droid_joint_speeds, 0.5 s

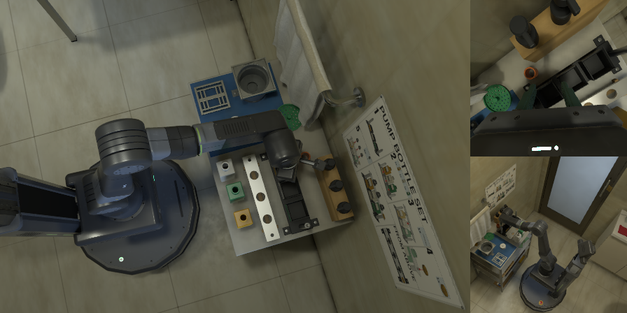R joints -2 30 75 -6 60 -149, 627 -61 844, 26 -7 -96, -43 -90 -5, 51. Torso joints 218. Camera 417 -222 1984, 4 20 -98, 97 -22 0

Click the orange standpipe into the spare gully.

[-0.09, 0.20, -0.26, 0.00, 0.09, -0.24, 0.54, 0.000]
